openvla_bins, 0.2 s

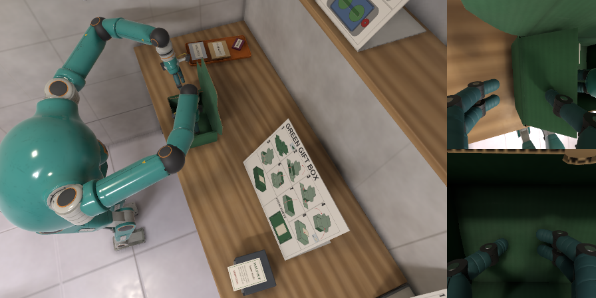R -134 -100 1311, -2 47 88, -38 -82 43, 36, tips 0 -26 144, 12 27 145, -12 28 145. L -186 -278 1286, 24 61 76, 21 73 -65, 60, tips 0 40 145, 12 -37 146, -12 -37 146. Base. Camera 1979, 3 -47 -88

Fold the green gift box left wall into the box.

128 128 128 128 128 128 89 128 128 128 128 128 128 128 128 128 129 141 132 137 118 120 74 128 124 127 128 130 128 128 130 128 128 128 128
